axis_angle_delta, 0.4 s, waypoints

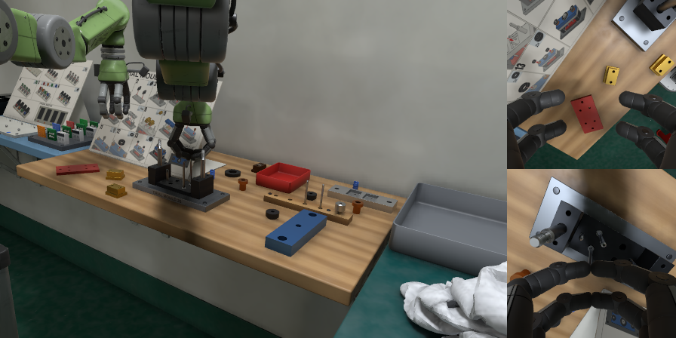R 526 146 91, 0 0 -100, -50 87 0, 0, tips 18 -8 131, 18 7 131, -18 6 130, -18 -6 130. L 507 397 164, 0 0 -100, -79 -61 0, 54, tips 18 35 135, 18 -35 135, -18 -35 134, -18 35 135. Base. Camera -211 -455 388, 82 47 -32, 51 -86 7

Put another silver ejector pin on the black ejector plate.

right position: 0.0 0.0 0.1; gripper: 0.5; thumb: 0.0 -0.4 0.0; index: 0.0 0.5 0.0; middle: 0.0 0.5 0.0; ring: 0.0 -0.4 0.0
left position: 0.0 0.0 0.0; gripper: 5.4; thumb: 0.0 0.0 0.1; index: 0.0 -0.1 0.0; middle: 0.0 0.0 0.0; ring: 0.0 0.0 0.1
base: 0.0 0.0 0.0
